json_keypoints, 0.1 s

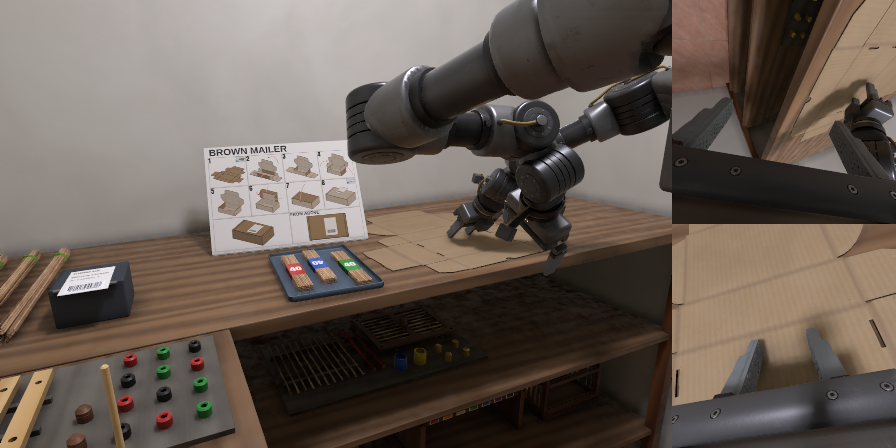R 762 -129 18, 72 -4 -70, -5 -100 0, 50. L 441 -15 88, 49 -42 -77, 85 1 53, 110. Base. Camera -121 651 362, 88 -40 -26, -43 -90 -4
{"right": {"points": [676.1, -124.5, 102.0, 763.7, -93.8, 18.3, 760.2, -163.6, 18.2]}, "left": {"points": [382.8, 34.7, 180.3, 496.2, -14.8, 122.8, 386.1, -16.0, 53.6]}, "base": [0.0, 0.0, 0.000]}

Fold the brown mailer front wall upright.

{"right": {"points": [670.0, -124.9, 95.6, 755.9, -94.5, 10.1, 752.5, -164.3, 10.4]}, "left": {"points": [384.5, 34.7, 179.5, 497.8, -15.0, 122.0, 387.7, -16.2, 53.0]}}
